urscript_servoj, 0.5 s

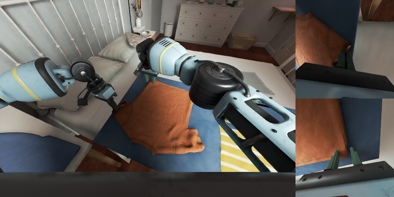R joints 119 -10 -94 30 -98 84 -112, 678 -17 823, 12 -11 -99, 46 89 -4, 34. L joints 114 47 -87 107 -80 77 -153, 475 157 832, -13 -32 -94, 49 80 -34, 3. Torso joints 339. Base. Head 0 52. Camera 212 0 1233, 62 0 -78, 0 -100 0
servoj([2.0705, -0.1680, -1.6436, 0.5248, -1.7051, 1.4725, -1.9547]) # right
rq_move(176) # right
servoj([1.9896, 0.8180, -1.5268, 1.8660, -1.3893, 1.3355, -2.6756]) # left
rq_move(248) # left
set_torso([0.339])
set_base([0.000, 0.000, 0.0000])
set_head([0.0004, 0.8993])

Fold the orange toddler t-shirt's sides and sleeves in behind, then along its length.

servoj([2.0612, -0.1712, -1.6468, 0.5180, -1.7081, 1.4639, -1.9565]) # right
rq_move(247) # left
set_base([0.000, 0.000, 0.0004])
